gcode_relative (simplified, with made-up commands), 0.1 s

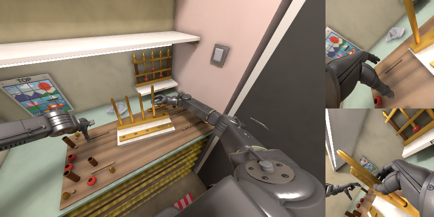R 605 -226 184, -18 98 -1, 98 18 0, 11, tips 12 27 104, 20 51 105, 5 51 105, -8 36 47, -18 35 43. L 584 139 145, 0 0 -100, -100 0 0, 81, tips 13 11 103, 20 -89 104, 5 -90 105, -8 -34 56, -18 -33 50. Base. Camera 129 -39 592, 66 -34 -67, -46 -89 0

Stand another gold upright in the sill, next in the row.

T1 G91 G1 X0.1 Y0.3 Z-2.1 A0.0 B0.0 C0.0 S0.0
